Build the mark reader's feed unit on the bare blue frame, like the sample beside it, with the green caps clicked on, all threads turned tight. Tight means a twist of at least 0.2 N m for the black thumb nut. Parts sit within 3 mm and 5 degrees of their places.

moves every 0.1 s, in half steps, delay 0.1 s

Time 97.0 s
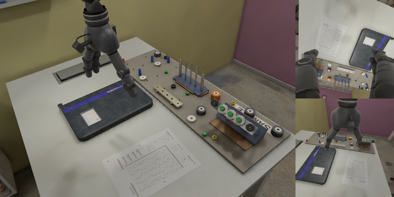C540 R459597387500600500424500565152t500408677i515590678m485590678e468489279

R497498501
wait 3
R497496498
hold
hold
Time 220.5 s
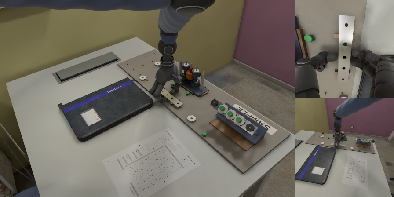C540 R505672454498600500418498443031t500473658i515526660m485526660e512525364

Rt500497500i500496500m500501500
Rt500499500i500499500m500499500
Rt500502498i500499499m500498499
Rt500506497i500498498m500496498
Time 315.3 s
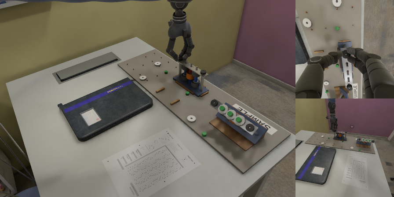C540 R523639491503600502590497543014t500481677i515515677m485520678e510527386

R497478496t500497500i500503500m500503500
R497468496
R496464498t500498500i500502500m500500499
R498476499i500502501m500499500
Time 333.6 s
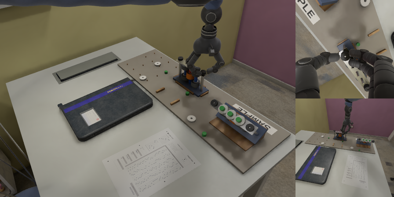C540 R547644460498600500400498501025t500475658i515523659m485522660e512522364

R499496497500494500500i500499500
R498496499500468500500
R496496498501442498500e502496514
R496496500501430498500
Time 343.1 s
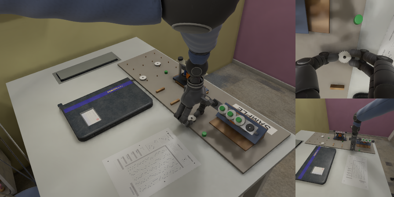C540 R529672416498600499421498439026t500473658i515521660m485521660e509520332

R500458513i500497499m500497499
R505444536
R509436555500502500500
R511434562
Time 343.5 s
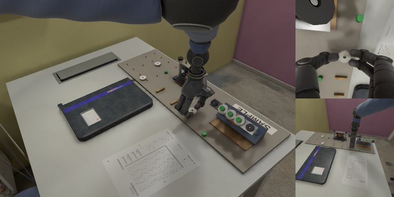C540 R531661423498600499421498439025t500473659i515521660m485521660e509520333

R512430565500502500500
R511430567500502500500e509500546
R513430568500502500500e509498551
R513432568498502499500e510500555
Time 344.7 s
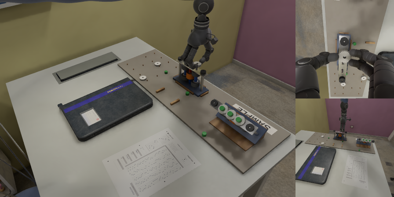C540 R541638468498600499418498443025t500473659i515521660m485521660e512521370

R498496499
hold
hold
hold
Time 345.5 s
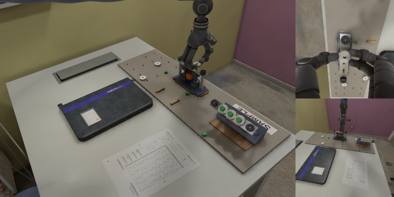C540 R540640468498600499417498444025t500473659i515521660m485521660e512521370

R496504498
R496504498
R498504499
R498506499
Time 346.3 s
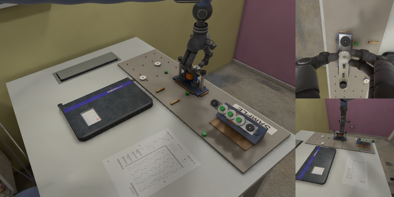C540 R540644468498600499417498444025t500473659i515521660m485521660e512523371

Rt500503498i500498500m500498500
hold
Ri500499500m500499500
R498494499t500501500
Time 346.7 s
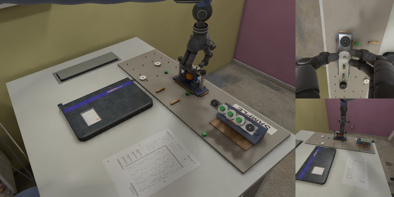C540 R540645468498600499417498444025t500473658i515521661m485521660e512523371

Rt500499500i500501499m500501499
R496492498t500497500i500502499m500502499
R496488498t500496500i500504499m500504499e500496509
R498478499t500495501i500505500m500505500e499490506
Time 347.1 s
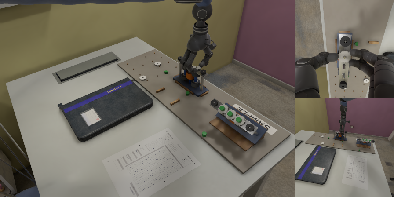C540 R540644468498600499417498444030t500471658i515523660m485523660e512522371

R493466501t500498500i500506500m500506500
R467460509
R442462521m500503500
R419474531t500501500
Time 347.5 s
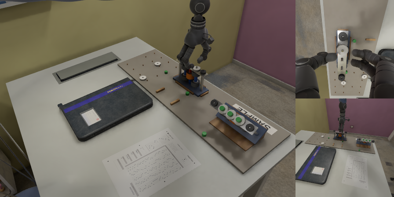C540 R534636471499600500417499444037t500469658i515528660m485528660e512520370

R409488535
R406498536
R409506535e496504536
R410518533
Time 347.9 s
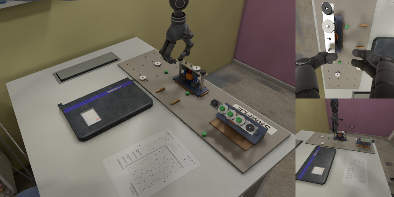C540 R514636479499600499417499444037t500469659i515529660m485529660e512520376

R415528531
R418544528
R424554526
R427558528502498501500
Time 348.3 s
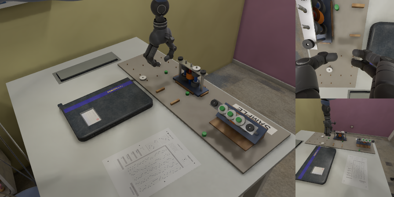C540 R496646486499600499417498444037t500469659i515529660m485529660e510525386

R427558528e488526550
R428558526e486524553
R428556526e484530552
R441548517
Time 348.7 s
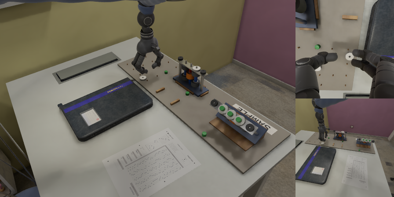C540 R480660492499600499418498443037t500469659i515529660m485529660e507531397

R461530513
R480514506
R493502501
hold
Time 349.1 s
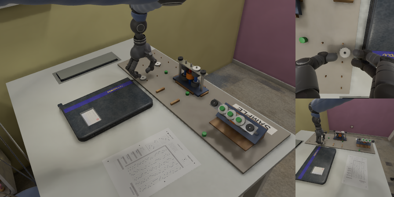C540 R475665494499600499418498443037t500469659i515529660m485529660e506534401

hold
R496508498499508502500
R496520498499514502500
R498524499500510500500
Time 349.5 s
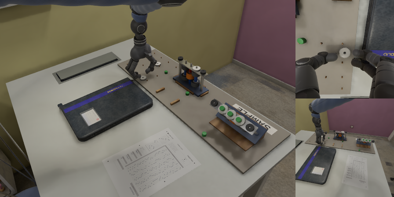C540 R475667494497600499415497448037t500469659i515529660m485529660e505535401

R498520499
R496516498
R498510499
R498506499
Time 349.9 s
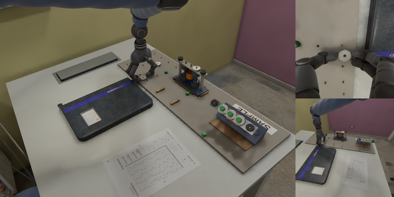C540 R475672494498600499414497449037t500469659i515529660m485529660e505537402

hold
R499500497
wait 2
Rt500504500i500496500m500496500
Rt500505500i500495500m500495500
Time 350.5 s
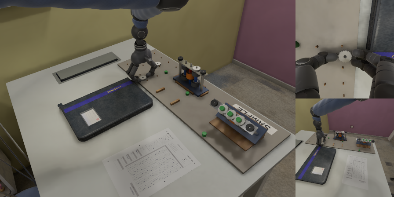C540 R475672494498600499414498449037t500470658i515529660m485529660e505537402

R496498498
Ri500495500m500495500
Rt500502500i500495500m500495500
Rt500502500i500499500
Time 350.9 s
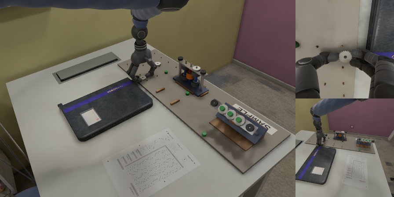C540 R475672494498600499414498449027t500474658i515524660m485523660e505537402

Rt500498500i500501500m500499500
Rt500500499i500499499
R498494499t500501499i500497499m500499499
R498478499t500503499m500498499
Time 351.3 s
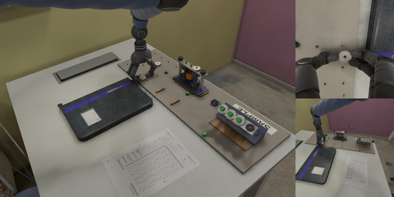C540 R475672494498600499414498449027t500473658i515523660m485522660e505537402

R502460496t500503500
R522446490
R546440486500498500500
R565434479
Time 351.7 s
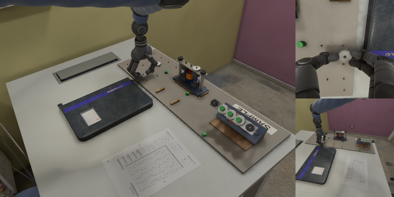C540 R479664493498600499414498449026t500474658i515522660m485522660e507533397

R572428478500498500500e513464462
R575426476500496500500
R575426476
R578428475498498499500
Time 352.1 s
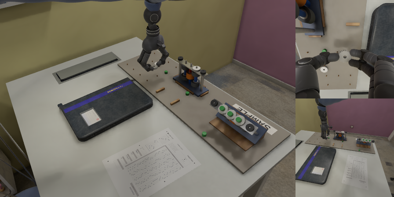C540 R496649488498600500415498447026t500474658i515522660m485522660e510525386

R581434474498498499500
R588454473499498497500
R593474471499496497500
R598490469e501492483
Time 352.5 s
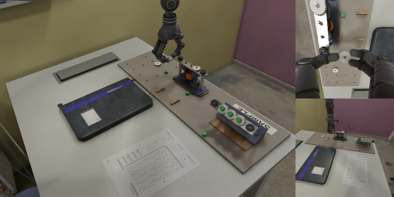C540 R515637482498600499416498445026t500474658i515522660m485522660e511521378

R596500470500496500500e501492494
R573504477e500502500
R545506484
R519504491
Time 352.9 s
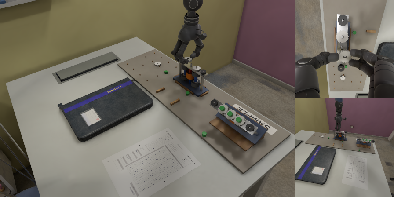C540 R534638476497600499418497443026t500474658i515522660m485522660e511521376

hold
hold
hold
R496498498501500498500
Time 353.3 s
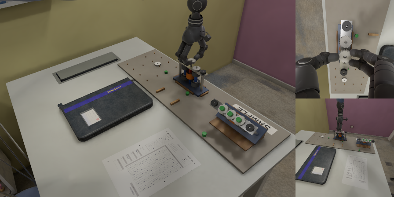C540 R535638476498600499418498443026t500474658i515522660m485522660e512521376

hold
R496500498500502500500
R496504498
R496506498
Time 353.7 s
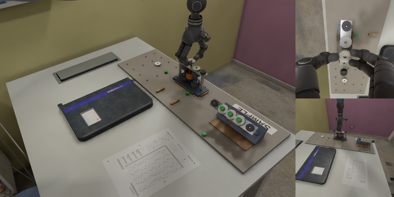C540 R535639476498600499417498444026t500474658i515522660m485522660e511521376

R496506498
R497504496
R497504496
R498504499
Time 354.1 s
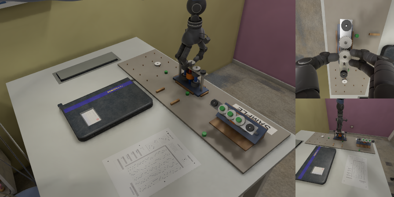C540 R535641476498600499417498444026t500474658i515522660m485522660e511522376

R498508499
R496512498
R496510500
hold
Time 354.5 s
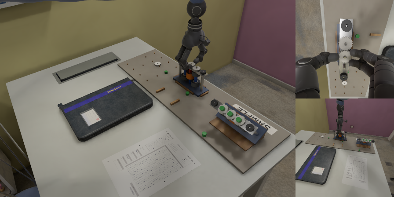C540 R535644476498600499417498444026t500474658i515522660m485522660e511523377

hold
hold
Rt500501499i500499500m500499500
R496494498t500501500i500499500m500499500
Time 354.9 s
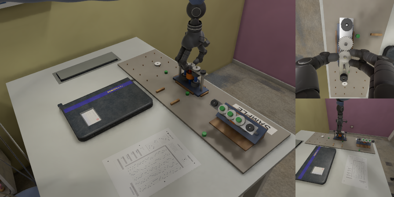C540 R535645476498600499417498444026t500474659i515522660m485522660e511523377

R496492498t500498500i500502500m500502500
R498488499t500497500i500503500m500503500
R498478499t500495500i500505500m500505500
R495466502i500505500m500506500
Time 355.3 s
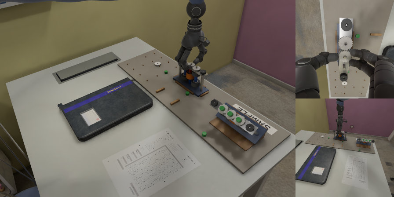C540 R535643476498600499417498444030t500472659i515524660m485524660e511522377

R478460523500504500500t500498500i500504500
R460462548500506500500
R444480569498506499500
R434500580498508499500t500501500e486494586
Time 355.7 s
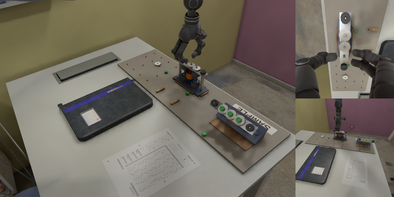C540 R530636483498600500416498446037t500469659i515529660m485529660e511521384

R433520581500508500500e484494592
R438532577500508500500e479510583
R440544571500508500500e476528579
R444550569503508499500e476534579
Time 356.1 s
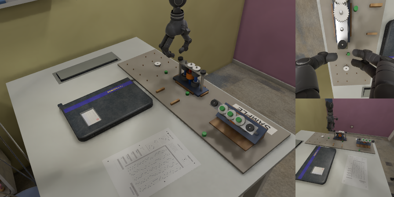C540 R516642501498600499412498452037t500470659i515529660m485529660e506522402

R445554569503508499500e472536579
R444556569502506501500e466536581
R442558568503506499500
R446554563501506498500
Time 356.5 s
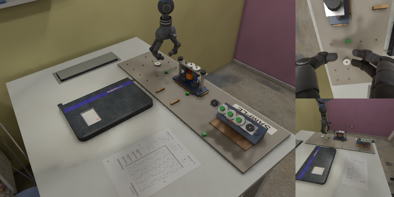C540 R504655517497600499410497457037t500470659i515529660m485529660e499529419

R457544549501506498500
R471530533
R486512516503502499500
R494500504
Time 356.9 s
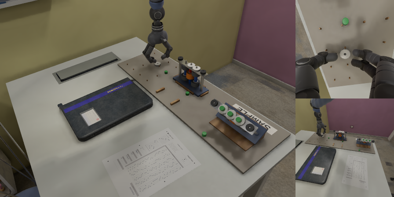C540 R496665527498600499408498460037t500470659i515529660m485529660e494535428

R497496496
hold
R498498499500498500500
R498508499500492500500
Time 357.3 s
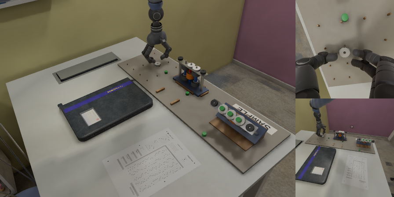C540 R496665527498600500408498460037t500470659i515529660m485529660e494535428

R499518497500486500500
R497522496500488500500
R496520498
R498514499
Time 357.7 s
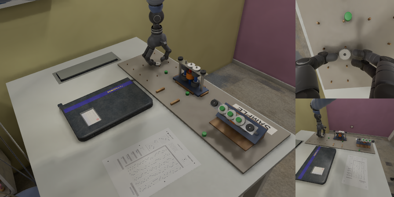C540 R496670527498600499412498453037t500470659i515529660m485529660e493537430

R498508499
R496506498
R496504498
hold
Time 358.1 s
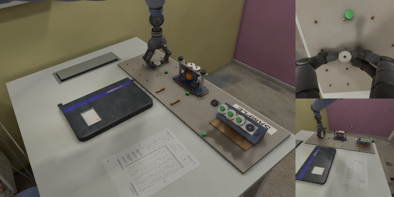C540 R496672527498600499412498453037t500470658i515529660m485529660e493538430

hold
Rt500505500i500495500m500495500
hold
Ri500495500m500495500
Rt500503500i500495500m500495500
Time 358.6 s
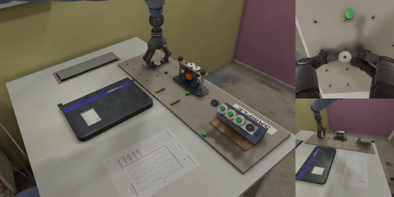C540 R496672527498600500412498453029t500473658i515525660m485525660e493538430

Rt500498500i500495500m500499500
Ri500495500m500501500
Rt500500499i500500499m500499499
Rt500502499i500500499m500498499
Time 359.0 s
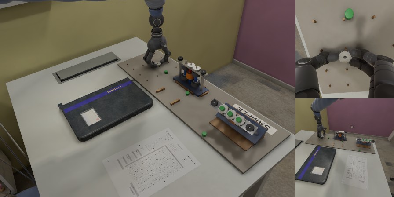C540 R496672527498600499412498453028t500472658i515521660m485524660e493538430

R498488499
R498468499t500502500
R506450487i500499500
R522442468500498500500m500498500
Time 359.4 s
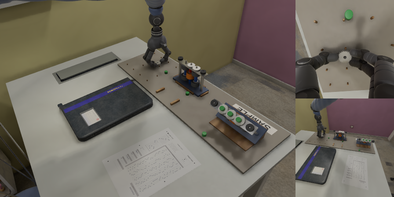C540 R496669527498600499412498453027t500473658i515522660m485523660e494535428

R536438451500496500500t500502500
R541436444499496502500e528468449
R542434443499496502500e526462448
R542436443498496499500i500498499m500497499
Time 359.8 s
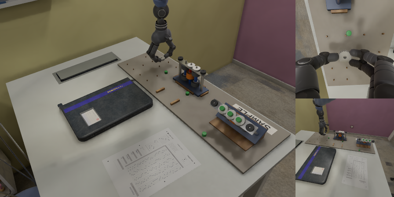C540 R504655516498600500413498451027t500473658i515522660m485523660e502527414

R542436443498496499500t500503499i500498500
R543438441499496502500
R547442438500494500500
R548450436498494499500
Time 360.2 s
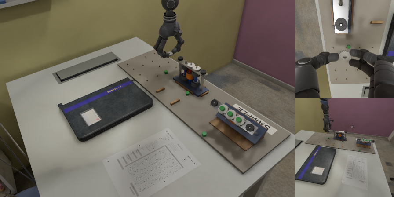C540 R514642503498600500415498448026t500474658i515522660m485523660e507521399

R550466431498496499500t500502499
R554484428500496500500
R548500434500494500500
R536508451497496501500
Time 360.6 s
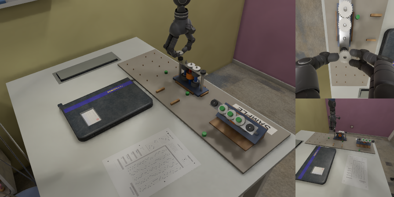C540 R526637488498600500417499444026t500474658i515522660m485523660e510519385

R520506472498498499500
R505500489
hold
R496496498
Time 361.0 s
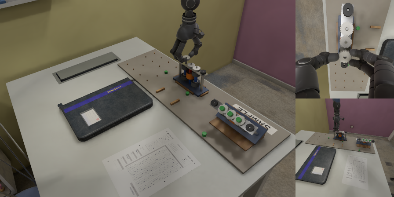C540 R530639483499600499418498443026t500474658i515522660m485523660e511519383

hold
hold
R498500499500494500500
R496504498500490500500
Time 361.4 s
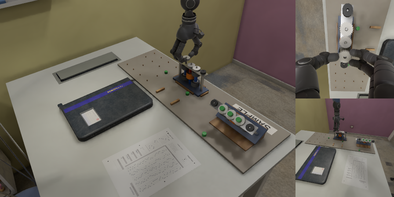C540 R530639483499600499418498443026t500474658i515522660m485523660e511519383

R496506498
R498504499
R498504499
R496506498
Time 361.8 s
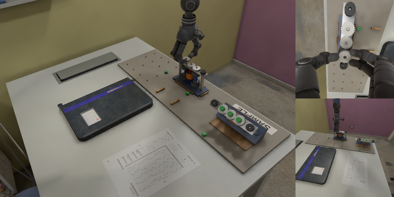C540 R530641483499600499420498439026t500474658i515522660m485523660e511520383

R496506498
R496504498
R496508498e499502513
R496512498
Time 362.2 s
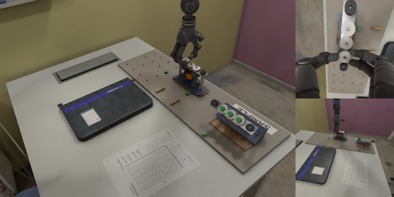C540 R530643483499600499420498440026t500474658i515522660m485522660e511520384

R499508497
hold
R496496498
R496496498
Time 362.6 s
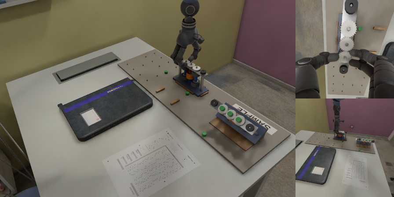C540 R530645483499600499420498439026t500474658i515522660m485522660e510521384

Rt500501500
Ri500499500m500499500
R498494499t500499500i500501500m500501500
R498492499t500498500i500502500m500502500
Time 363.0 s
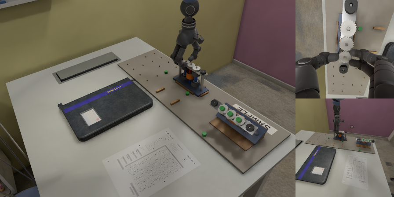C540 R530645483499600499420498439027t500473659i515522660m485523660e510520384

R496488498t500496500i500504500m500504500
R496476498t500495500i500505500m500505500
R497464496500504500500t500498500i500506500m500505500
R496464480500524500500
